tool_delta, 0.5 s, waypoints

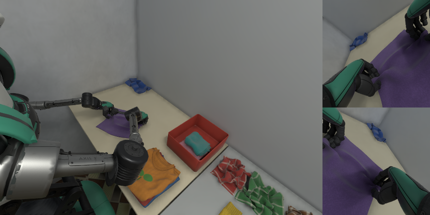R -89 691 661, 1 100 3, 20 -3 98, 14, tips 16 37 122, 21 64 125, 4 68 124, -13 65 122, -28 66 110. L -278 691 723, 1 100 2, -47 3 -88, 13, tips 16 -38 122, 21 -64 124, 4 -67 124, -12 -65 122, -28 -66 109. Base. Camera 707, 5 63 77, 100 -8 0

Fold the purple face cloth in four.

R500499505501500500514t498488503i500504501m500500501r500504500l500504500 L500501505499500500515t498513503i500497501m500500501r500496500l500497500 B500500500
